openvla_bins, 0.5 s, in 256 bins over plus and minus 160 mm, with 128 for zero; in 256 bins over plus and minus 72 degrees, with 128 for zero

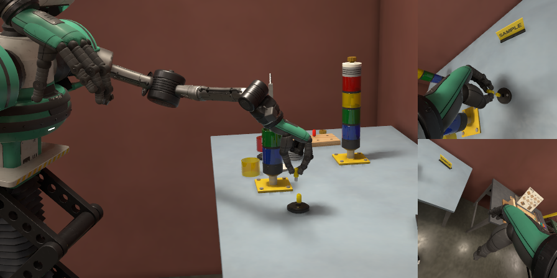R -213 -69 864, 6 96 27, 97 1 -23, 96, tips 15 -12 123, 21 106 124, 4 106 125, -13 107 122, -28 104 102. L 224 76 1419, 5 96 27, -99 8 -12, 5, tips 15 -34 124, 24 -54 125, 6 -55 125, -10 -43 56, -22 -42 51. Base. Camera 580, -6 -96 -27

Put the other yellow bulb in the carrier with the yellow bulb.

128 128 128 128 128 128 255 128 128 128 128 128 128 128 128 128 128 128 128 128 128 128 130 163 132 128 128 128 0 128 128 128 128 128 128 128 128 128 128 128 128 128 128 128 128 128 128
